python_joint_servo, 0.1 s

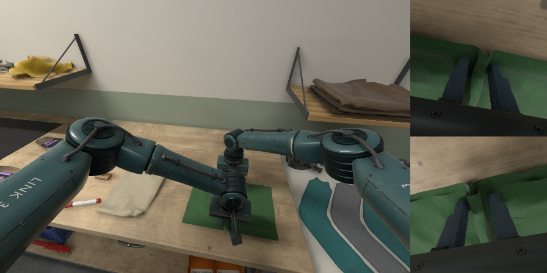R joints 85 11 -115 55 104 -69 -128, 560 -101 671, -6 0 -100, -18 -98 1, 29. L joints 89 -2 -118 88 80 -61 84, 408 -72 672, 16 -3 -99, 20 98 1, 26. Torso joints 502. Base. Head 0 34. Camera 118 0 1202, 83 0 -56, 0 -100 0
right.servo_j([1.487, 0.197, -2.009, 0.960, 1.815, -1.198, -2.235])
right.gripper.move(0.029)
left.servo_j([1.552, -0.039, -2.052, 1.538, 1.388, -1.072, 1.462])
left.gripper.move(0.026)
torso.move(0.502)
base.move(0.000, 0.000, 0.000)
head.move(0.000, 0.599)

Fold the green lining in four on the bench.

right.servo_j([1.486, 0.192, -2.008, 0.957, 1.815, -1.200, -2.233])
left.servo_j([1.554, -0.030, -2.054, 1.548, 1.385, -1.071, 1.463])
